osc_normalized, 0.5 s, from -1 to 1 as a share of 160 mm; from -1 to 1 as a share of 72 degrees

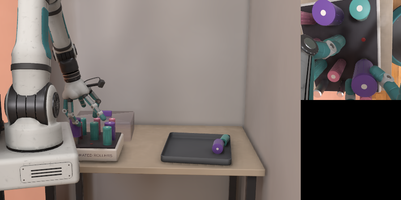R 231 409 148, 25 5 -97, -95 -20 -25, 61, tips 0 -38 147, 113 -36 129, 24 31 147, -23 30 147, -112 -36 130. Base. Camera 84 -1135 554, 24 95 -22, 97 -25 0

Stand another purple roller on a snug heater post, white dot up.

[0.000, 0.003, -0.167, 0.000, 0.000, 0.000, 0.42, 0.000, 0.000, 0.000, 0.000, 0.000, 0.000, -0.014, -0.009, -0.006, 0.007, -0.002, -0.001, 0.000, 0.000, 0.000, 0.000, 0.000, 0.000]
